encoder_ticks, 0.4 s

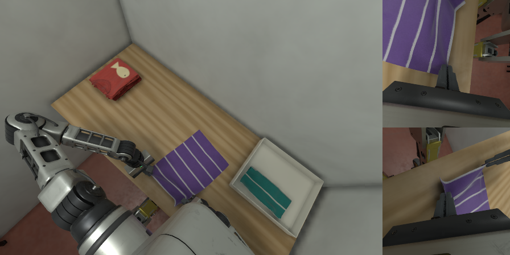R joints 28 40 -72 131 -126 64 -91, 210 4 823, -12 59 -80, 24 79 56, 2. L joints 15 86 -59 140 -110 48 -46, 201 211 825, -4 -42 -91, -99 11 -1, 2. Torso joints 418. Base. Camera 224 61 1653, 31 16 -94, 63 -77 8
2370,2504,1225,3539,610,2774,1008,2,2215,3027,1381,3644,799,2591,1527,2,418,0,0,2048

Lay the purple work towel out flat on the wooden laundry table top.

2348,2512,1215,3552,572,2766,1024,4,2200,3019,1369,3647,742,2584,1530,3,418,0,0,2048
